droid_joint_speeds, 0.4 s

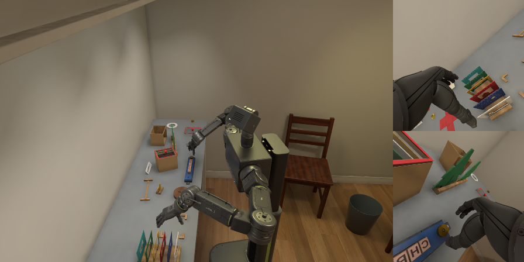R joints 82 111 -109 133 37 -79 112, 277 -513 936, 0 0 -100, 23 -97 0, 52, tips 12 7 104, 20 72 105, 5 71 105, -8 34 55, -18 33 50. L joints -49 105 60 121 82 -63 36, 481 290 1128, 0 0 -100, -98 20 0, 81, tips 13 10 103, 18 -89 104, 3 -90 105, -11 -90 102, -24 -88 86. Torso joints 764. Base. Camera 480 1131 2079, -12 -85 -50, -99 15 -2

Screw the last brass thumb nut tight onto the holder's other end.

[-0.38, 0.39, 0.31, -0.47, 0.26, 0.84, -0.72, 0.36, 0.000, 0.000, 0.000, 0.000, 0.000, 0.000, 0.000, 0.000, 0.000, 0.000, 0.000, 0.000, 0.000, 0.000, 0.000, 0.00, 0.01, 0.00, -0.01, 0.01, 0.00, -0.01, 0.00, 0.000, 0.000, 0.000, 0.000, 0.000, 0.000, 0.000, 0.000, 0.000, 0.000, 0.000, 0.000, 0.000, 0.000, 0.000, -0.004, 0.000, 0.000, 0.000]
